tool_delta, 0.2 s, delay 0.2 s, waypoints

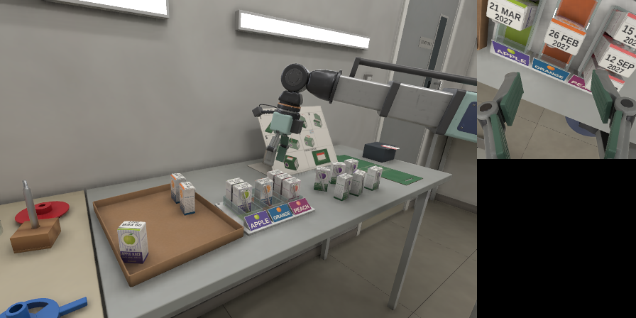R 114 222 687, -17 99 -2, 53 11 84, 68. Base. Camera 386, 1 31 95, 100 -3 0

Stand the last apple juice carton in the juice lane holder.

R549409506497531441500 B500500500
